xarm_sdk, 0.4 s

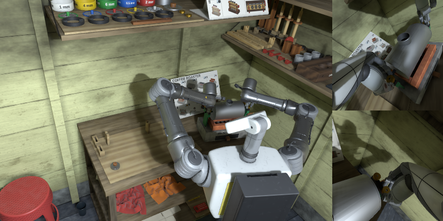R 718 -316 230, 1 0 -100, 60 -80 1, 18, tips 15 31 134, 26 64 135, 7 67 135, -11 46 60. L 684 -35 231, 1 0 -100, -93 37 -1, 18, tips 16 -32 134, 26 -67 135, 7 -65 135, -11 -46 60. Base. Camera -679 480 1202, 81 -14 -58, -12 -99 7
right.set_servo_cartesian([718.2, -316.0, 229.8, 179.5, -0.4, 36.5])
right.set_gripper_position(147)
right.move_thumb(15.4, 31.2, 134.0)
right.move_index(26.2, 63.9, 135.1)
right.move_middle(6.8, 66.6, 135.1)
right.move_ring(-11.1, 46.1, 60.0)
left.set_servo_cartesian([683.9, -35.0, 230.6, -179.6, -0.1, -111.6])
left.set_gripper_position(145)
left.move_thumb(15.5, -31.9, 133.7)
left.move_index(25.9, -66.9, 135.4)
left.move_middle(6.5, -64.7, 134.9)
left.move_ring(-11.1, -46.1, 60.1)
base.move(0.0, 0.0, 0.0)

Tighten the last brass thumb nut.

right.set_servo_cartesian([717.9, -314.1, 230.7, 180.1, -0.1, 43.4])
right.move_thumb(15.4, 30.1, 134.0)
right.move_index(26.2, 65.0, 135.2)
right.move_middle(6.8, 67.8, 135.2)
right.move_ring(-11.1, 45.3, 60.0)
left.set_servo_cartesian([683.8, -33.8, 230.8, -179.7, -0.2, -105.0])
left.set_gripper_position(147)
left.move_thumb(15.4, -31.2, 133.1)
left.move_index(25.7, -67.9, 135.5)
left.move_middle(6.6, -64.7, 134.1)
left.move_ring(-11.1, -45.3, 60.1)
